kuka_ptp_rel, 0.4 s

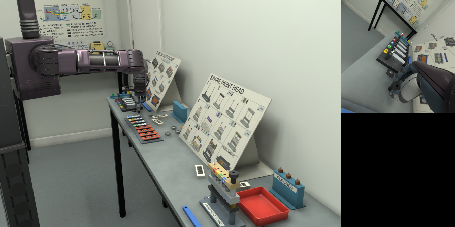R joints 86 10 -118 74 98 -24 -5, 536 94 29, 1 0 -100, 41 91 0, 17, tips 13 23 104, 20 52 106, 5 53 105, -8 34 53, -17 32 48. Torso joints 714. Base. Camera -210 -1372 559, 51 79 -33, 83 -55 -3

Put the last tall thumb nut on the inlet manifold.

PTP_REL {A1 1.32, A2 2.54, A3 8.66, A4 0.41, A5 7.99, A6 -9.88, A7 -15.22}
GRIP(2.0)
SET_middle({middle_x 0.0, middle_y -1.1, middle_z 0.1})
SET_ring({ring_x 0.0, ring_y -0.1, ring_z -1.0})
SET_little({little_x -0.5, little_y 0.0, little_z -2.1})
